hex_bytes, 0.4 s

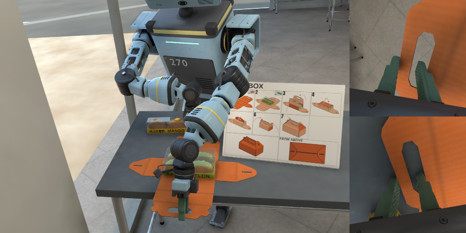R 28 719 1154, 0 100 0, -26 0 -97, 27. L -37 731 699, -10 90 -42, 24 43 87, 26. Base. Camera 732, -4 47 88, 100 9 0

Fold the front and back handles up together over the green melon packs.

7E782074D7FCA537E6C477EC7D176E802A457E8C4A800800800
